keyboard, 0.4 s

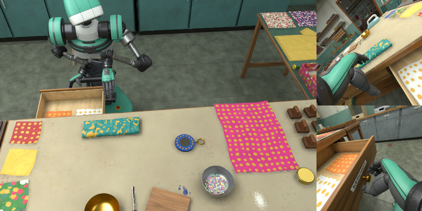R -583 1527 1476, 8 64 -76, -99 1 -10, 47, tips 14 15 124, 21 76 125, 4 77 125, -13 77 122, -28 80 110. L -302 1309 1280, 3 97 -25, -9 26 96, 96, tips 15 12 123, 21 -106 124, 5 -107 125, -13 -107 121, -28 -104 102. Base. Camera 2270, 1 75 66, 100 -1 0

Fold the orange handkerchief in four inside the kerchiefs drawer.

R> r2 x1 thumb 1 1 0 ring 0 1 0 L> r3
